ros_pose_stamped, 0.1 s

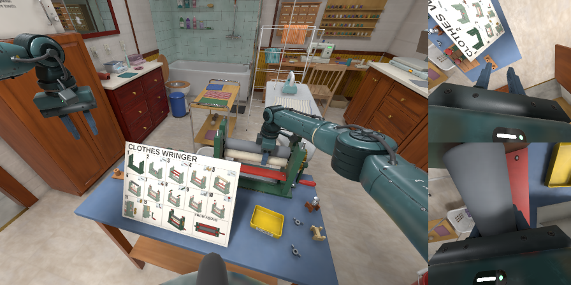R 637 -219 128, -1 -1 -100, -96 27 1, 48. L 517 366 349, 0 2 -100, -53 85 2, 34. Base. Camera 119 -2 625, 78 -1 -62, -1 -100 0
right_pose: {position: {x: 0.6366, y: -0.2195, z: 0.1284}, orientation: {x: 0.605, y: -0.796, z: 0.001, w: 0.006}}
right_gripper: {position: 0.0476}
left_pose: {position: {x: 0.5174, y: 0.3659, z: 0.3491}, orientation: {x: -0.276, y: 0.961, z: 0.010, w: 0.001}}
left_gripper: {position: 0.0339}
base: {forward: 0.0000, left: 0.0000, turn_left: 0.000}

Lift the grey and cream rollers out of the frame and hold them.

right_pose: {position: {x: 0.6376, y: -0.2186, z: 0.1615}, orientation: {x: 0.605, y: -0.796, z: 0.004, w: 0.003}}
right_gripper: {position: 0.0376}
left_pose: {position: {x: 0.5148, y: 0.3666, z: 0.3506}, orientation: {x: -0.276, y: 0.961, z: 0.010, w: 0.002}}
base: {forward: 0.0001, left: 0.0000, turn_left: 0.000}
